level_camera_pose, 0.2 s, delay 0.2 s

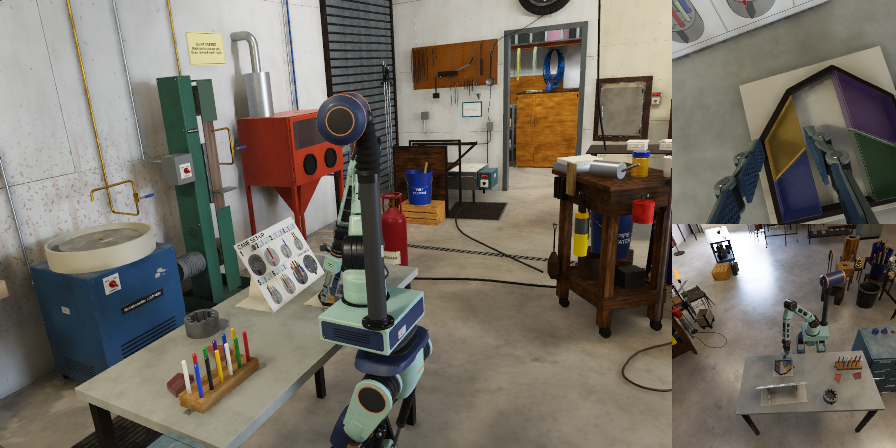R -92 806 1820, -27 95 15, 51 1 86, 53. Base. Camera 850, -2 28 96, 100 8 0
R477701705473595515551501586053 B500500500

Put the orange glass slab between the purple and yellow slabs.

R469694698477596516531492595073
